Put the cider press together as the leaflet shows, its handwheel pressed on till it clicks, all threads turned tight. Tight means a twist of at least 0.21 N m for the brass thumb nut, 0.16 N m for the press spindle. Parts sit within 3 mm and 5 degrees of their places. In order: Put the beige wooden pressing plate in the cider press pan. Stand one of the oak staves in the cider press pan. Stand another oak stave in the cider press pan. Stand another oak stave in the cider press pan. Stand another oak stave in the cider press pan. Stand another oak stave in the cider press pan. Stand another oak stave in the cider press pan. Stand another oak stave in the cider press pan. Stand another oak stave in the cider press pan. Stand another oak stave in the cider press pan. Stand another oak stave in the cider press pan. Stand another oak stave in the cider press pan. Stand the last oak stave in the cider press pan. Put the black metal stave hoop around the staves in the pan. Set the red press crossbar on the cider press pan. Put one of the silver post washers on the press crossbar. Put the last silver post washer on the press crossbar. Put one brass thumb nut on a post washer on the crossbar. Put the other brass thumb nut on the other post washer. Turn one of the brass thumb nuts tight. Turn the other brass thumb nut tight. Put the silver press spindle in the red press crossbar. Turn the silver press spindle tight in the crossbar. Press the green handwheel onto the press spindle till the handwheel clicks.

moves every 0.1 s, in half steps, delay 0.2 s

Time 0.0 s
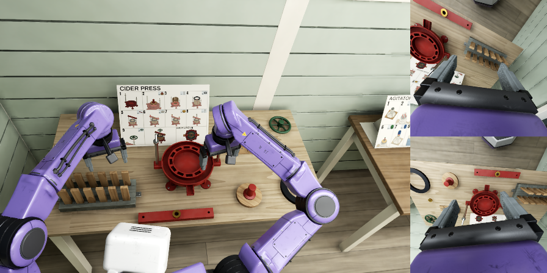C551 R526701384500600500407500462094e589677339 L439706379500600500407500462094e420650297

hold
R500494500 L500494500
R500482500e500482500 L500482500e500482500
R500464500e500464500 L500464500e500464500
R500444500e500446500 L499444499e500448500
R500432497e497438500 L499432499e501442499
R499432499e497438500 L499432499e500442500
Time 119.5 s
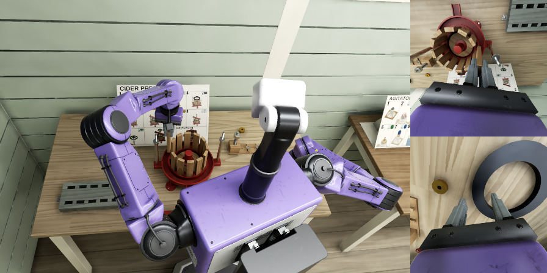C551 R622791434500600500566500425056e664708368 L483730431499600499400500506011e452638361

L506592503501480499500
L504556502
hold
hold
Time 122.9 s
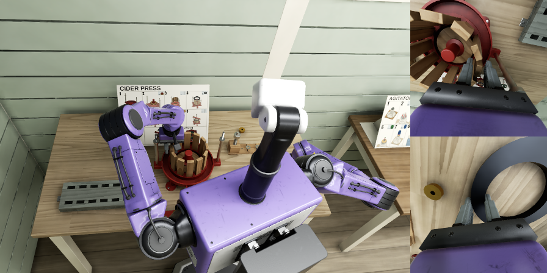C551 R622798435499600500566500425029e663710369 L485757432500600500401500487028e457650373

R455376504 L504426469500534500500
R433372507 L509448448499544499500
R418378508 L510478431499548499500
R406386510499498499500 L513504420499550499500e466484463
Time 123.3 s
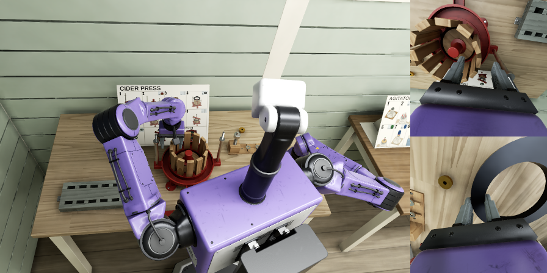C551 R619784435499600501566501424029e665706368 L485746431500600500400500495062e455644368

R399392511 L513522417500552500500e469494472
R395396512 L513534417500552500500e470500479
R390400514 L513540420500552500500e475504485
R389404512 L513544420500550500500e479508489
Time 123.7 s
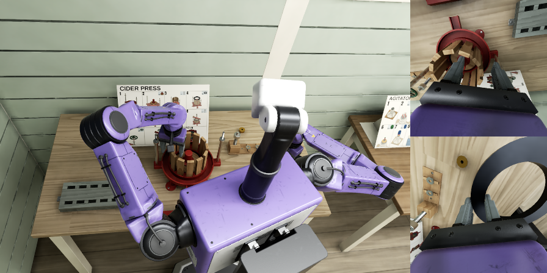C551 R605766437499600501566501425029e665703378 L487744420500600500402500522062e450641362

R386406512 L513548423500550500500e482512495
R385408513 L513550423500550500500
R383410515 L512552424500552500500
R382412513 L513552426499552499500
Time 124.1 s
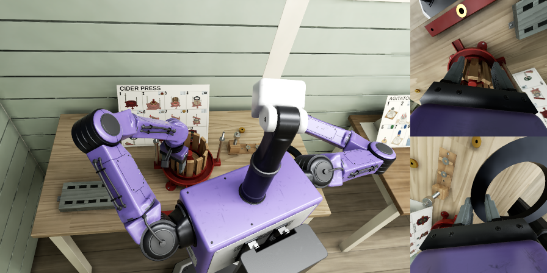C551 R588750439499600500566501425029e662695398 L489751407500600501413500549062e446642359

R380414515 L512554427499552499500
R379414513 L512558430500550500500e496526517
R375416514 L511560433500550500500
R373418513 L511564435500552500500
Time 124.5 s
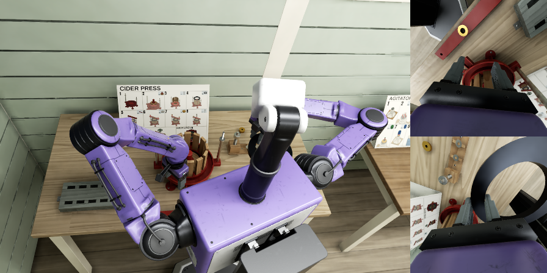C551 R570737441500600500566500425029e650674417 L491759395500600500430500571062e445644360

R371422513 L510566440500552500500
R369426514 L509572445500552500500e508546539
R366430514 L508574452500550500500e508556541
R364436514 L509578462500550500500e509564543
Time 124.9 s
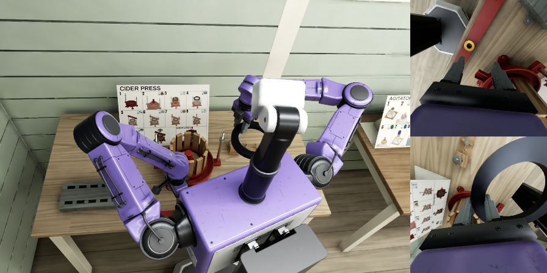C551 R550724443500600500566500425029e632659428 L493770385500600500453500588062e445649364

R359446515 L505576473500542500500e508564539
R358456517 L502568485500530500500
R356474518 L500550492500518500500
R358496517 L500528497
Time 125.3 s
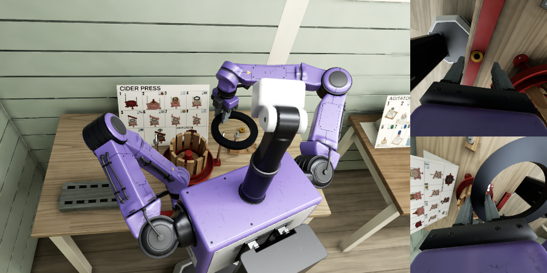C551 R529714445500600500566500425029e611651433 L494782379500600500479500598062e447658371

R364528514
R379560513501500501500 L500504500
R399590511
R425614509
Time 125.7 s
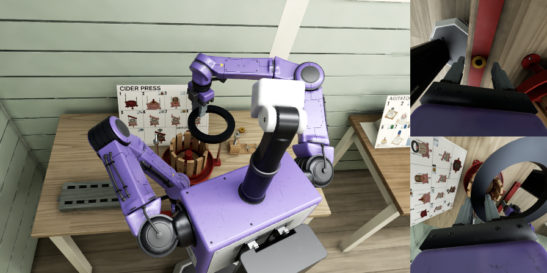C551 R507712448500600500566500425029e589650434 L494788378500600500487500599062e447664374

R449628506
R469634504
R484622504
R493600501
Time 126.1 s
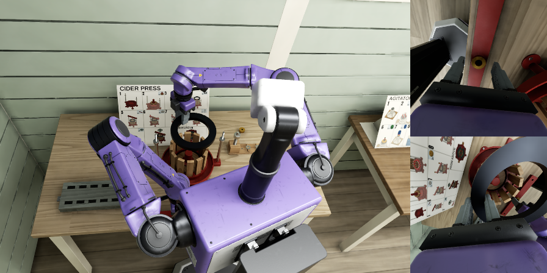C551 R493729449500600501566501425029e575659435 L494788378500600500487500599062e447664374

R499568501
hold
hold
R501502499
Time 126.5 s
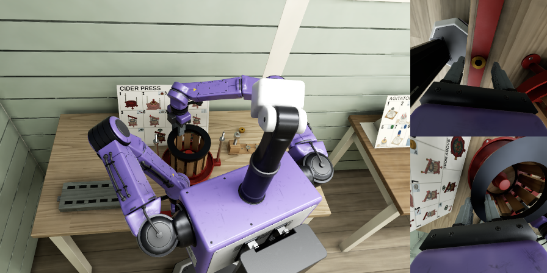C551 R490746450499600501566501425029e571669437 L494788378500600500487500599062e447664374

hold
R501498499497500497500
hold
hold
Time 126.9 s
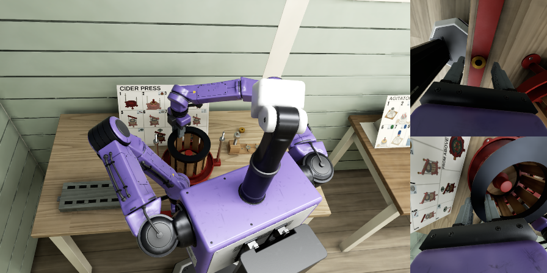C551 R490748450499600501566501425029e570670437 L494788378500600500487500599062e447664374

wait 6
R500508497
R500518497
R500528497
R501526499
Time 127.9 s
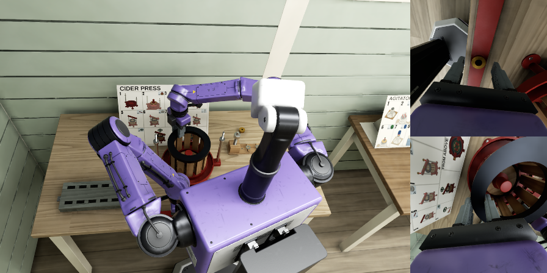C551 R490749450500600500566501425029e570670437 L494788378500600500487500599062e447664374

R501518499
hold
R501502499
hold
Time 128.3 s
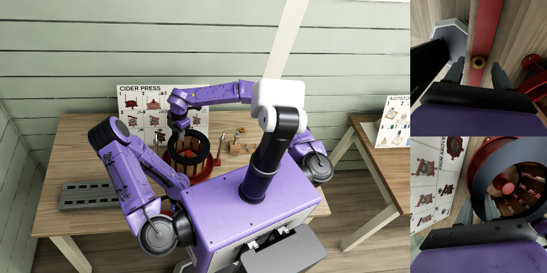C551 R490753450500600500566500425029e569672437 L494788378500600500487500599062e447664374

hold
L501520499
L501540499
L501552499
L501552501
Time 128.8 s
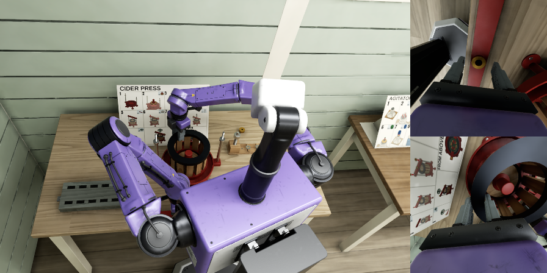C551 R490753450500600499566500425029e569673437 L494789378500600500487500599062e447664374

L501536501
hold
L500506500
hold
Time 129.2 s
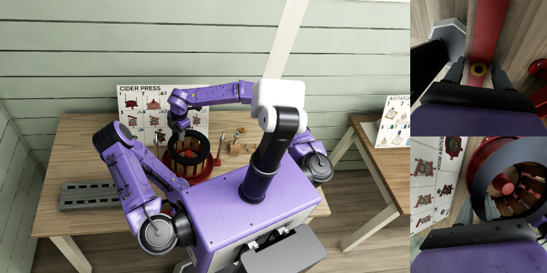C551 R490753450500600499566500425029e569673437 L495797378500600500487500599062e448672377

hold
hold
R500502500503500500515 L500500500500500500460
L500500500500500500460
L500500500500500500460
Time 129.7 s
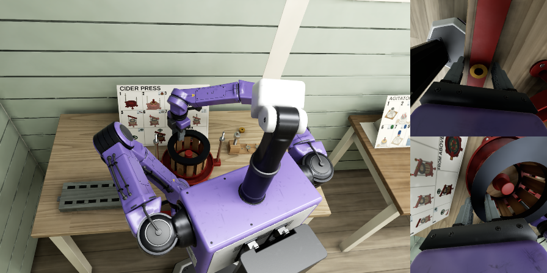C551 R490753450500600499566500425029e569673437 L495798378500600500487500599062e448673377

L501500499500500500490
R500486500500498500494 L500484500500500500490
R503462500 L500458500500500500490e491462487
R521440505500492500500 L501422504
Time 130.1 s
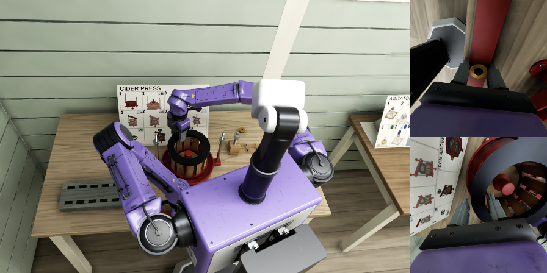C551 R490754450500600501566501425044e569673437 L495798378500600500487500599040e448673377

R555432512500484500500 L505386514
R591444519500474500500 L509358527e498378448
R621470528500470500500 L509350543
R633496533500466500500 L513352559
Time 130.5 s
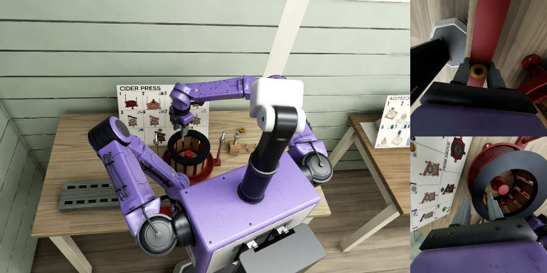C551 R494745451500600501570501428038e573668437 L494787379500600500486500599040e448665374

R637514534499466499500 L513362570
R637522534499466499500 L514370580e485452448
R637526531499466499500 L515374587
R639526533499466499500 L517378593
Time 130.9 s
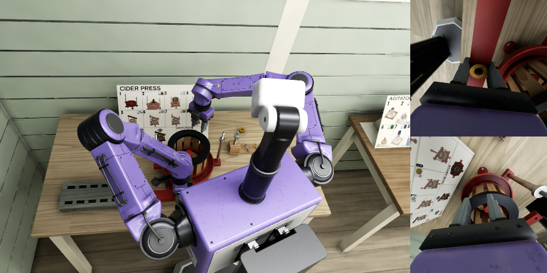C551 R515744456499600501582501442038e591664440 L496765388499600499487501599040e447647365

R640528532499466499500 L518380600
R640526532499466499500 L520384604
R639526533500466500500 L519386607
R636530533501466499500 L518390608e523496517
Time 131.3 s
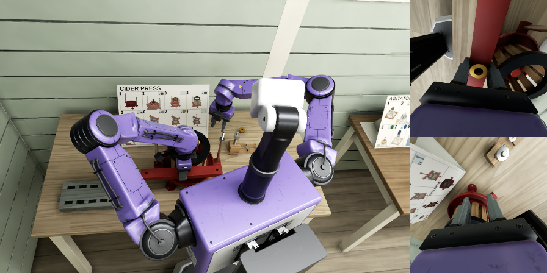C551 R536748462499600500591501458038e610665439 L498747402500600499487501599040e446642360

R635536531501466499500 L518392608e529500522
R628550530500466497500 L518402611e535508533
R618568528499466499500 L519416613e545512540
R601590524499468499500 L516448597e545518543
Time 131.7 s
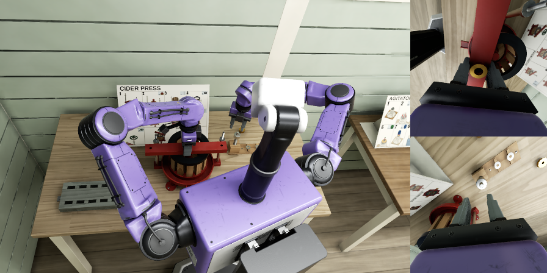C551 R558753467499600500597501476038e627668433 L500730420499600499487501599040e449641362

R581610518500468500500 L511486568e532522535
R560624513501468499500 L506512536e517520525
R541630506501466499500 Le508510512
R524624502501470499500 L499502501
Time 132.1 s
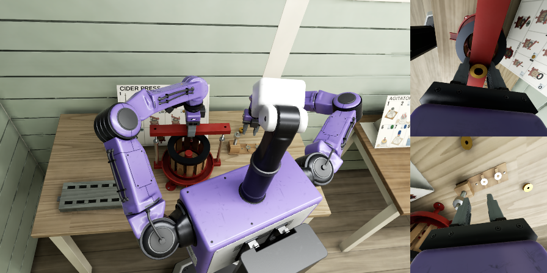C551 R573768472499600499600501494038e636674430 L503724435500600499487501599040e456644368

R513610499501476499500
R504590499501486501500
R501572499501492501500 L501492499
R499550499 L501492499500502500500
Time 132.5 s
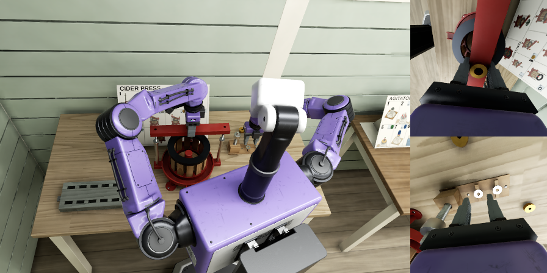C551 R578787473501600499599499510038e632680433 L503726436500600500487500599040e457645370

R499528499
hold
hold
R500498497
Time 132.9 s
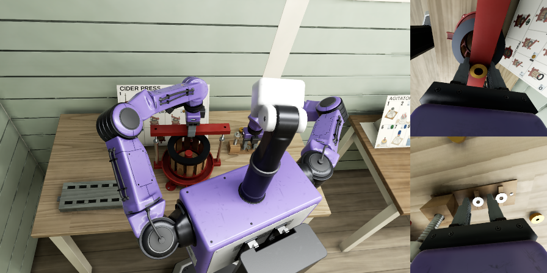C551 R578795473500600499599500512038e628685435 L503726436500600500488500599040e457646370

hold
hold
hold
L500490494
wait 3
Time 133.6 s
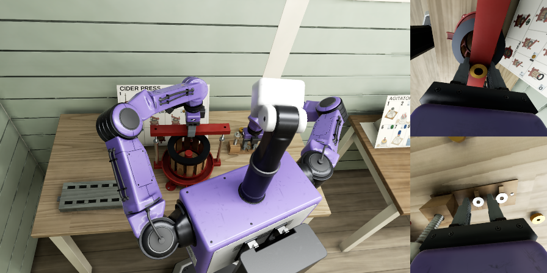C551 R578796473500600500599500512038e628685435 L503726436500600500487500599040e457646370

hold
L500496500
L500502500
L500518500
L499528499
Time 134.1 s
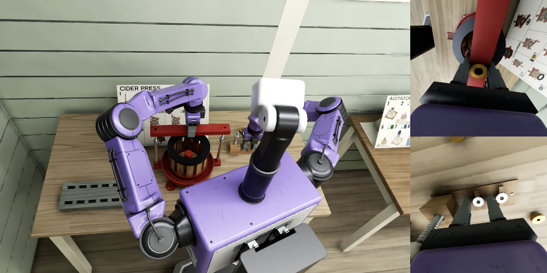C551 R578796473500600500599500512038e628685435 L503726435500600500487500599040e457645370

L500524497
L501512499501500499500
hold
hold
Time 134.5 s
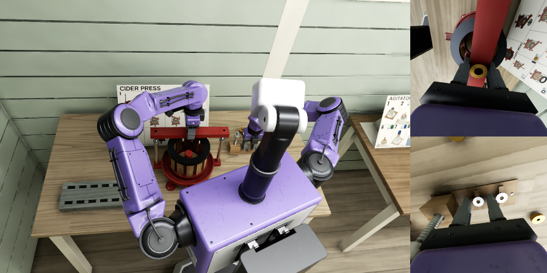C551 R578795472500600500599500512038e628685435 L503731436500600500488500599040e457647371

hold
L500506497
L500522497
L500536497
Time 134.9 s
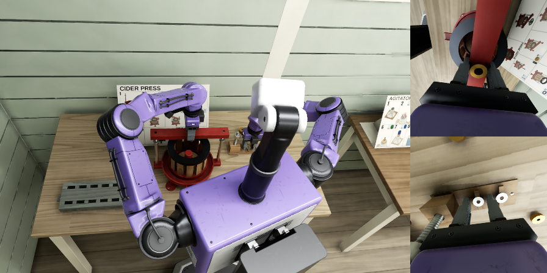C551 R578795472500600500599500512038e628685435 L503732436500600500487500599040e457648371

L500536497
L500522497
hold
L500498497
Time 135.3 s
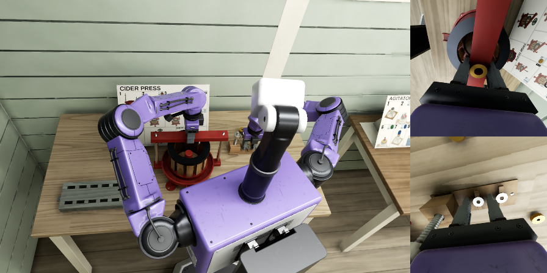C551 R578796473500600500599500512038e628685435 L503737436500600500487500599040e457650373

L500496497500500503500
hold
hold
R501500499500500500462 L500502497500500503514
hold
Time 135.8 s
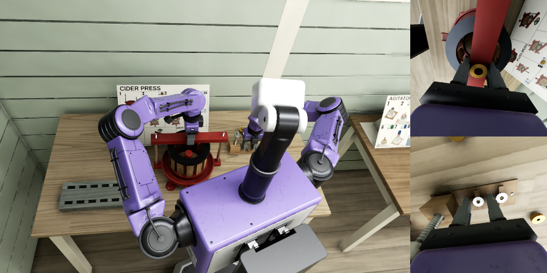C551 R578795472500600500599500512038e628685435 L503739436501600500487500599040e457650373

hold
hold
R499486501 L499490501
R499460501 L499466501
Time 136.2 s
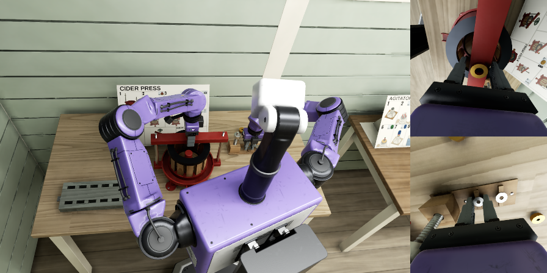C551 R578796472500600500599500512023e628685435 L503739435500600500487500599054e457650373

R497426500 L493440490
R494394497 L480426469e473460459
R486372497 L464438440e452458441
R476362498 L446468414e435464429
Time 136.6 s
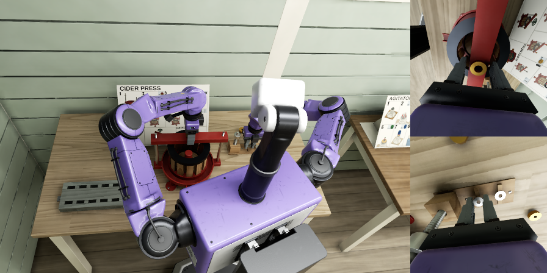C551 R578791473500600500599500512023e630683434 L503735436500600500487500599054e457648372

R460364498 L432500397e426474422
R443370498 L426526389e423484419
R422386495 L426538386e424494417
R403402494 L428546387e427502418
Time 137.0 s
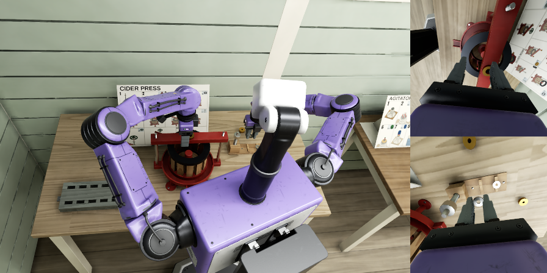C551 R575770472499600500599501512023e635675430 L496728424500600501487499599054e448642362

R386420488 L430546388e430508415
R375434485 L431548389e433514412
R369444476 L438544400e441516418
R370450467 L450536419
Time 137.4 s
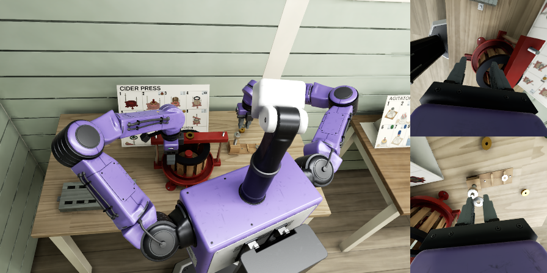C551 R561754472500600500599500512023e629668433 L484734407500600501487499599054e436642348

R370450459 L466524442
R373452453
R376450448
R378450447
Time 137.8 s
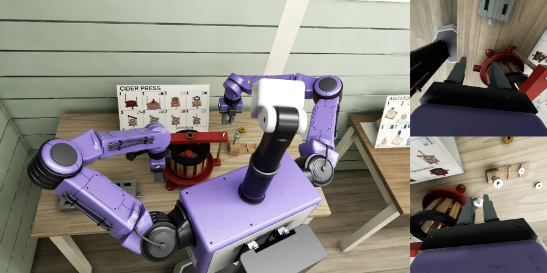C551 R540745467500600500599500512023e614663437 L475740393500600501487499599054e428644336

R378450444
R378450441501500501500
R380452437
R381452435
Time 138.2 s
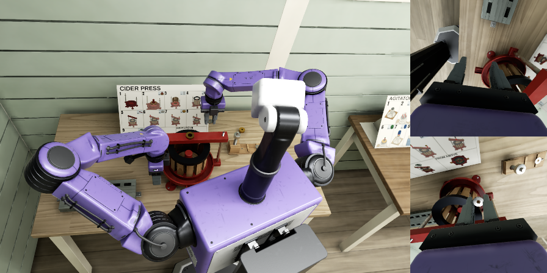C551 R521737459500600500599500512023e599659438 L475741391500600500487500599054e428644335

R380452434
R380454434
R380458434
R378462432
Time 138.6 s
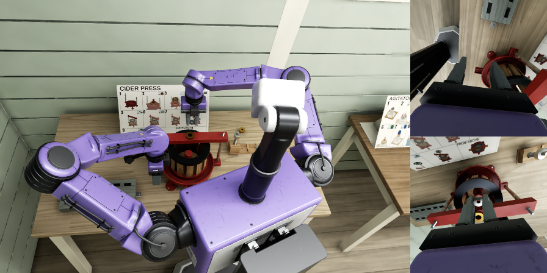C551 R502729449500600500599500512021e582656436 L475741391500600500487500599054e428644335

R380472434
R384490436
R405512446
R436532463 L500500500
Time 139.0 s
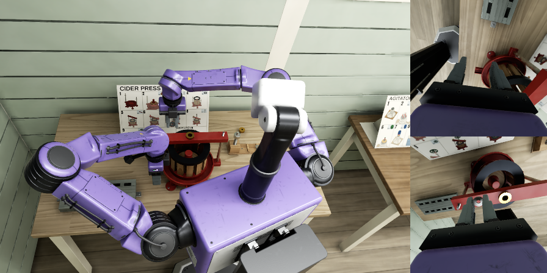C551 R482723438500600500599500512021e565656430 L475741391500600500487500599054e428644335

R467536482
hold
hold
R501504501
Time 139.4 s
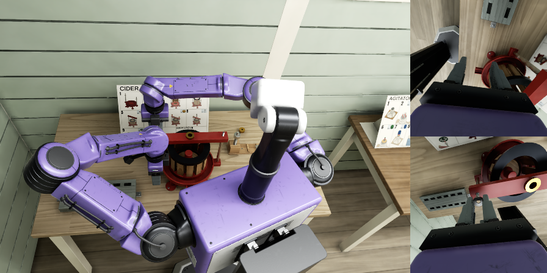C551 R470726431500600500599500512021e553660424 L474741391500600500487500599054e428644335

hold
hold
hold
hold
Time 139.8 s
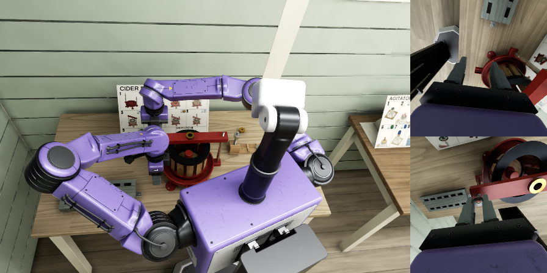C551 R469728431500600500599500512021e552661424 L475741391500600500487500599054e428644335

R501500501 L500500503
hold
hold
hold
hold
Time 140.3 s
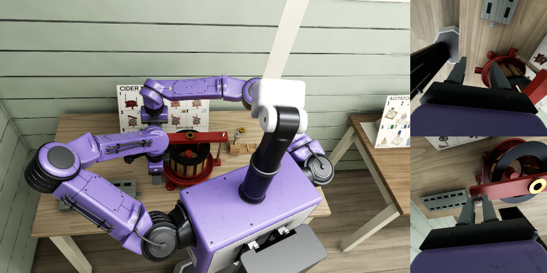C551 R469728431500600500599500512021e552661424 L474741391500600500487500599054e428644335

R501502501
R503506500
R503514500
R501518499
hold
R500508500
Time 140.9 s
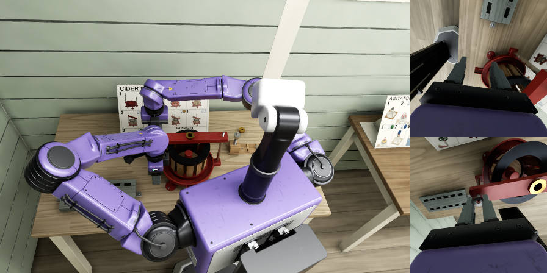C551 R470728431500600500599500512021e552661424 L474741392500600500487500599054e428644335

hold
hold
hold
R501516499
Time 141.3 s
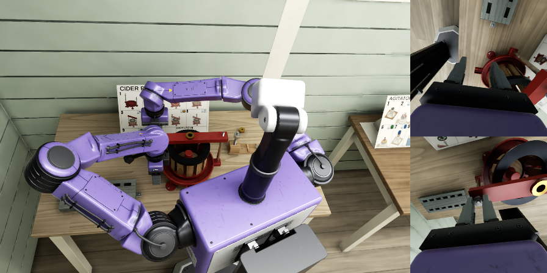C551 R470730431500600500599500512021e552662424 L474741392500600500487500599054e428644335

R500530500
R500530500
hold
R500506500
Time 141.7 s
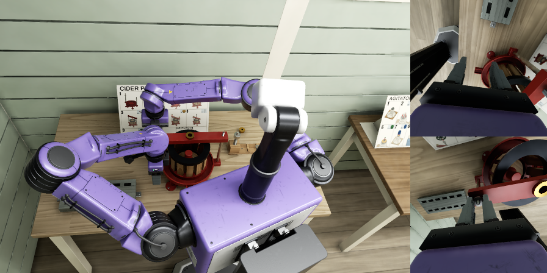C551 R470733431500600500599500512021e552663425 L474741392500600500487500599054e428644335

hold
hold
R501502499500500500513
hold
hold
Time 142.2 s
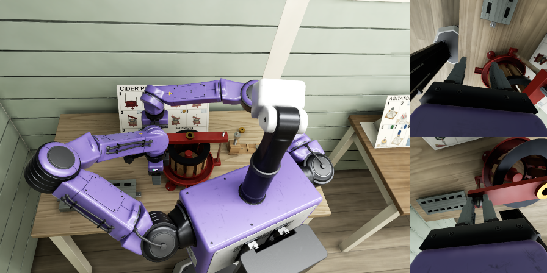C551 R470734431500600500599500512021e552664425 L474741391500600500487500599054e428644335

hold
R500488500 L500500500
R500464500
R515444508500500500504
R544436525
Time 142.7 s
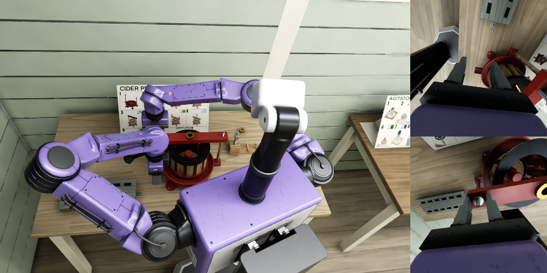C551 R470734431500600500599500512034e552664425 L474741392500600500487500599054e428644335

R577454543
R602482558
R617510566
R623532569
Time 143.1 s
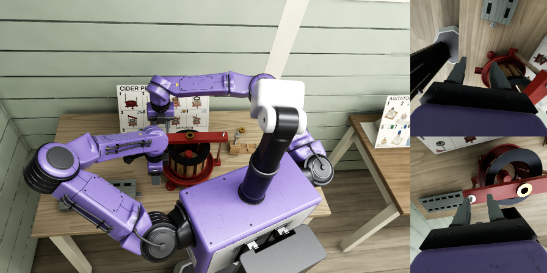C551 R477725435500600501599500512038e558659427 L474741391500600500487500599054e428645335

R623542569
R622548565
R623550563e605506523
R625550559e603510517
